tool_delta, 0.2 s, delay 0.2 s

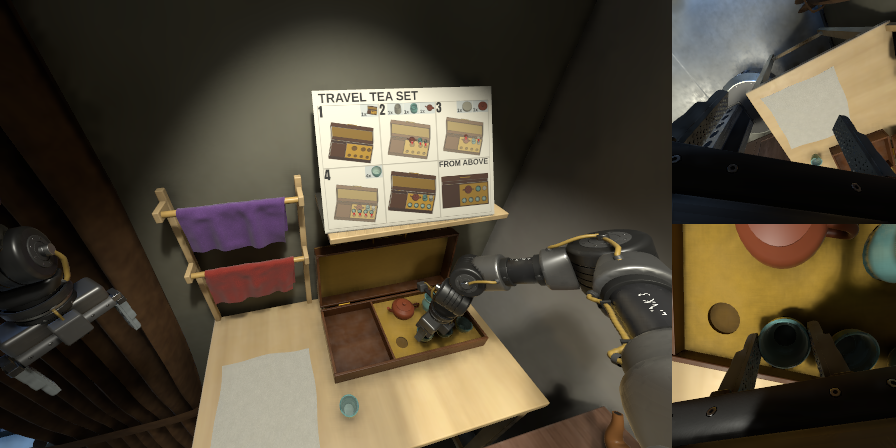R 275 722 438, -11 98 14, 79 0 62, 48. L -406 420 219, 0 100 0, 45 0 89, 110. Base. Head -14 35. Camera 781, 0 58 81, 100 0 0

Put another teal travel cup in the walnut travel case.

R499500506500500500496 L500500500500500500500 B500500500
